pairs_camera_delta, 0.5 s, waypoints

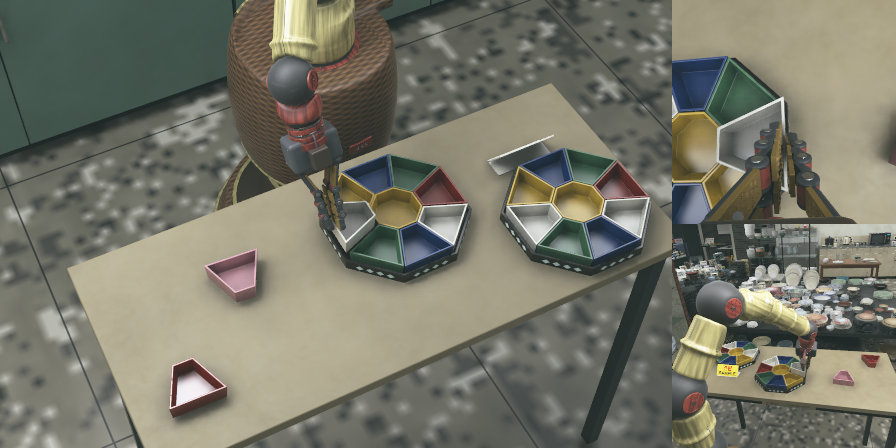R -7 -10 1991, 24 81 53, -89 40 -22, 3. Camera 2439, -1 -62 -79

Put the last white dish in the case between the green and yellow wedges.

position x=+5 y=+5 z=+11 rotation rx=+0.1 ry=+0.0 rz=+0.0 grip=-3
